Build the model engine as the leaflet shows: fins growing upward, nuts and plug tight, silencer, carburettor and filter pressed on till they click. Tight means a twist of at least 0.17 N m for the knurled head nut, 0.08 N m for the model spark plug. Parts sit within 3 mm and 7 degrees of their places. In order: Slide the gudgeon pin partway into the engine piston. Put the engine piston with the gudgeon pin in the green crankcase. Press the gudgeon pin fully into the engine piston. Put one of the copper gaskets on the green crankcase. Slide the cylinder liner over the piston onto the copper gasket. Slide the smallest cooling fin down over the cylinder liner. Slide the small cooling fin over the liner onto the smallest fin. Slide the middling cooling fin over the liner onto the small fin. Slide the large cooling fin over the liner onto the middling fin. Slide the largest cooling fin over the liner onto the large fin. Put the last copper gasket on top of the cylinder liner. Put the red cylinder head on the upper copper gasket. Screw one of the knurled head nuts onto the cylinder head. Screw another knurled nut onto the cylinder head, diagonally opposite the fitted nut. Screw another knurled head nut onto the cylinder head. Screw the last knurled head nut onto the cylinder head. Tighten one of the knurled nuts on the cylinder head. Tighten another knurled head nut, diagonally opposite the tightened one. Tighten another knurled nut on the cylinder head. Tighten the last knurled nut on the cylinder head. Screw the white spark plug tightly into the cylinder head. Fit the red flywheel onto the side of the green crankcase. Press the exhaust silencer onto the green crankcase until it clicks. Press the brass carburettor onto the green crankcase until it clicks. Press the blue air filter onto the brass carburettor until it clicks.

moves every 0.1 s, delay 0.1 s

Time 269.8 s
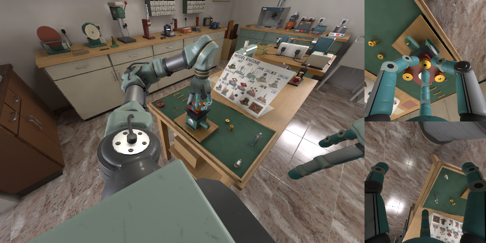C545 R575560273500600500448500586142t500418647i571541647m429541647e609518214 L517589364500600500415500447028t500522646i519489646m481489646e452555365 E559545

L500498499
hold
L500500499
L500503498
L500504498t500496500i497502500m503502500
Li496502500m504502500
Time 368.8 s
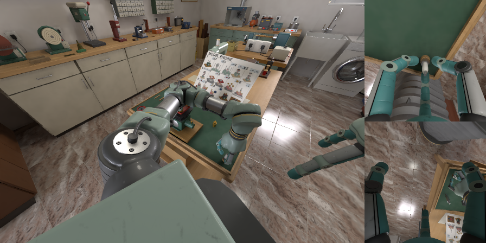C545 R575560273500600500448500586142t500418647i571541647m429541647e608518214 L547622318500600500597500523028t500522647i520489646m481489646e495570363 E559545

Lt500495500i496502500m503502500
Lt500495500i496502500m503502500
Lt500495500i496502500m503502500
Lt500495500i496502500m504502500
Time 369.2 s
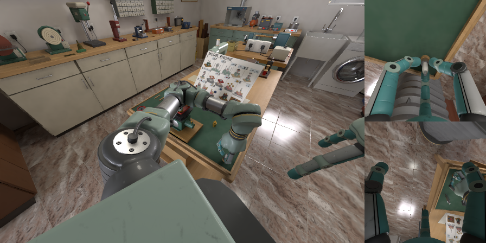C545 R575560273500600500448500586142t500418647i571541647m429541647e608518214 L547622318500600500597500523019t500516647i516491647m484491646e495570363 E559545

Lt500495500i496502500m504502500
Lt500495500i496502500m504502500
Lt500495500i496502500m504502500
Lt500500499i495503500m499500500
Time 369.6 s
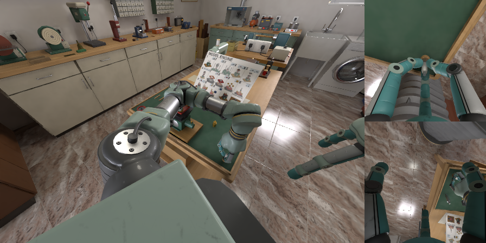C545 R575560273500600500448500586142t500418647i571541647m429541647e608518214 L547622318500600500597500523009t500510647i511494647m488493647e495570363 E559545

Lt500497498i497502498m503502498
Lt500494497i494504496m507505496
Lt500492496i493504495m509505495
Lt500493497
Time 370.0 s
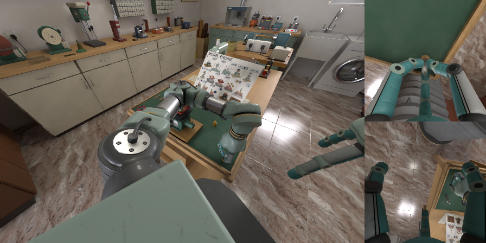C545 R575560273500600500448500586142t500418647i571541647m429541647e608518214 L547622318500600500597500523007t500510647i510495646m488493646e495570363 E559545

Lm508505496
hold
hold
L500492499
